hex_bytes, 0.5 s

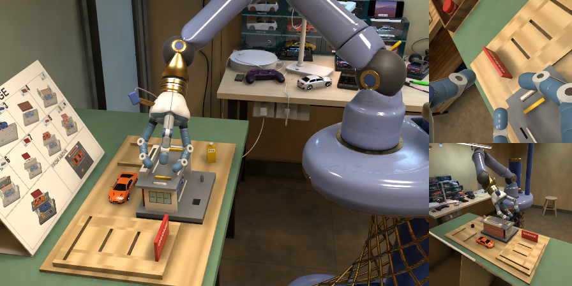R -106 528 867, -11 71 -70, -14 69 71, 53, tips 0 -40 147, 27 16 147, -28 16 147. Base. Camera 684, 0 49 87, 100 0 0

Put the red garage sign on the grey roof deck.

7D56E09E07617B7687DCA8008997EE7987C67E88677C57E8800800800
